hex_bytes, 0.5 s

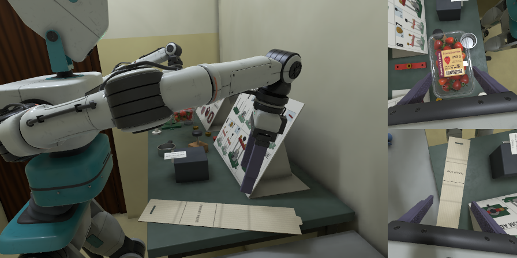R 108 299 522, -26 97 5, 19 0 98, 108. L -78 256 1098, 6 94 -33, -98 0 -19, 112. Base. Camera 424, -2 32 95, 100 6 0

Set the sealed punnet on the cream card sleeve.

800800800800800800287D0383D99C7C580D8CA340800800800
